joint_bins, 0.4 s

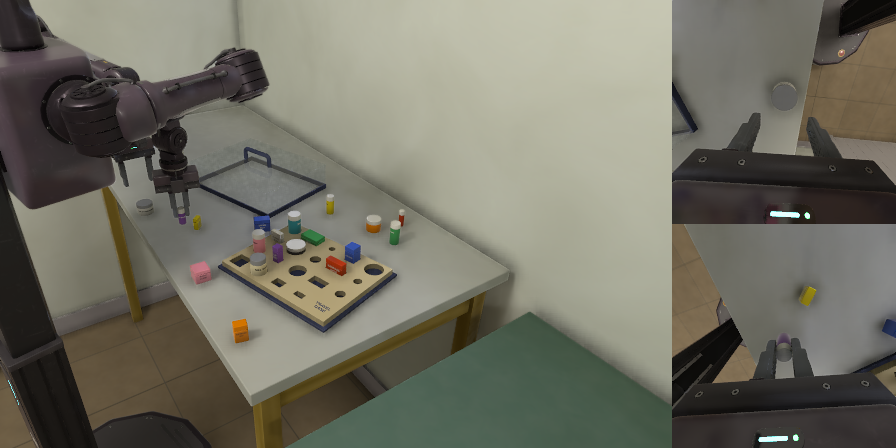R joints 97 5 -114 110 -65 -2 128, 328 28 90, 0 0 -100, 91 -42 0, 18. L joints 107 66 -128 131 -69 -9 51, 329 260 105, 0 0 -100, -98 18 0, 61. Torso joints 933. Base. Camera -250 -1097 771, 62 59 -51, 70 -72 2

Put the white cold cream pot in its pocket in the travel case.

152 186 125 158 124 139 98 33 97 115 135 114 143 113 115 141 129 128 128 128
